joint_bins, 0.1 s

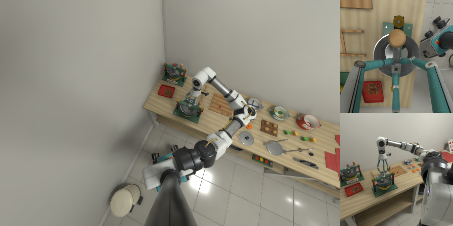R joints 64 72 -50 108 -94 106 101, 436 -358 1031, 0 -1 -100, -35 94 0, 21, tips 0 -14 200, 12 8 200, -20 11 200. Torso joints 390. Camera 48 -30 1891, 38 -12 -92, -32 -95 0

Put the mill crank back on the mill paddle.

127 128 128 128 128 127 128 10 128 128 128 128 128 128 128 128 128 128
